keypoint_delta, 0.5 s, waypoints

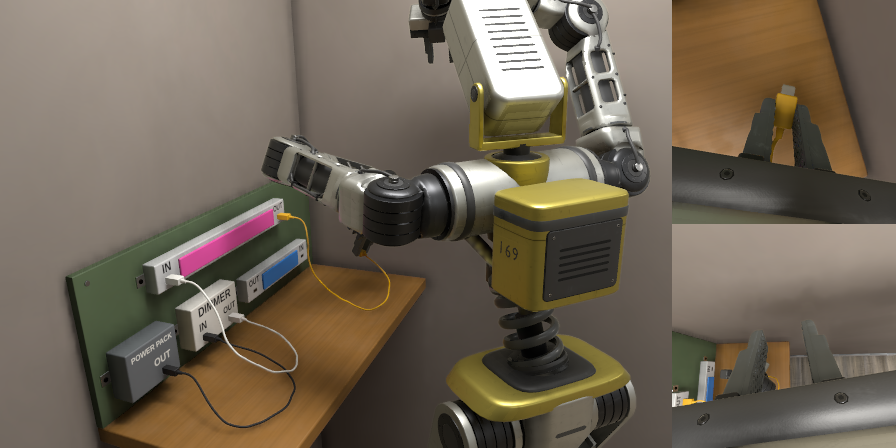R 224 49 1291, 18 75 64, 96 0 -27, 34. L 37 506 1359, -31 86 41, 80 0 60, 18. Base. Camera 614, -2 31 95, 100 5 0

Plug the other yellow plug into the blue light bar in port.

R500500500 L426514561446499457487499467 B500500500
